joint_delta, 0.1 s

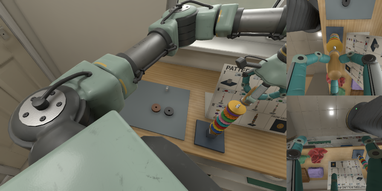R joints -13 128 21 106 -85 102 84, 385 -401 465, 0 0 -100, 0 100 0, 142, tips 0 -82 147, 71 41 147, -71 41 147. L joints 91 13 -75 88 -138 133 87, 507 21 339, -1 0 -100, 49 87 0, 23, tips 0 20 132, 17 -9 132, -17 -9 132. Torso joints 445. Base. Head 48 52. Camera 76 54 692, 40 45 -79, 74 -67 0

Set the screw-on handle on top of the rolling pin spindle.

R500500500500500500499500 L493508500511498497504485t500496498i494504496m506503497 B500500500
